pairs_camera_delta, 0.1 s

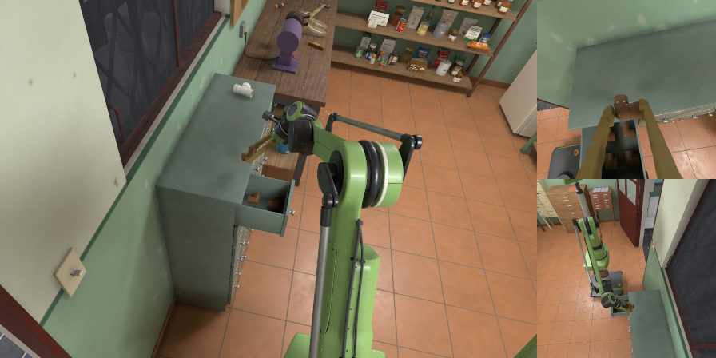R -61 -94 1305, -66 42 62, 16 -73 67, 45. Camera 1151, 12 -66 -74

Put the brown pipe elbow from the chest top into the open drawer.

position x=+27 y=+37 z=-15 rotation rx=-1.5 ry=+5.0 rz=-5.0 grip=-6
